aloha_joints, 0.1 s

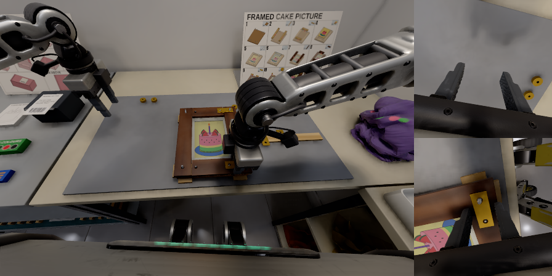R joints 103 28 -109 129 -89 73 4, 294 -72 56, 0 0 -100, -100 -9 0, 36. L joints 90 62 -85 97 -90 95 -50, 453 329 113, 0 0 -100, 100 9 0, 56. Torso joints 342. Base. Head 2 53. Camera 114 3 407, 60 2 -80, 4 -100 0
[1.566, 1.086, -1.481, 1.693, -1.564, 1.657, -0.877, 0.51, 1.795, 0.495, -1.907, 2.252, -1.556, 1.273, 0.064, 0.33, 0.342, 0.000, 0.000, 0.000, 0.036, 0.925]

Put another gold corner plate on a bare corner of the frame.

[1.563, 1.060, -1.481, 1.657, -1.570, 1.654, -0.889, 0.36, 1.812, 0.501, -1.888, 2.253, -1.527, 1.286, 0.055, 0.33, 0.342, 0.000, 0.000, 0.000, 0.035, 0.923]
